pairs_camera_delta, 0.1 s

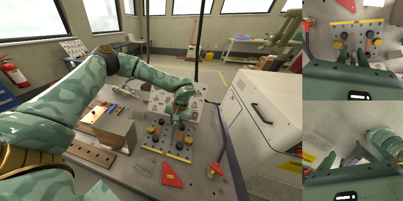R 505 400 61, -1 80 60, -85 31 -43, 110. L 124 124 514, 0 80 60, -81 -35 47, 30. Base. Head 33 37. Camera 608, 0 -80 -60

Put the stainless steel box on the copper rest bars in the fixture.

L: position x=+0 y=-2 z=-1 rotation rx=+0.0 ry=-4.6 rz=-3.4 | base forward=+0 left=+0 turn_left=+0.0
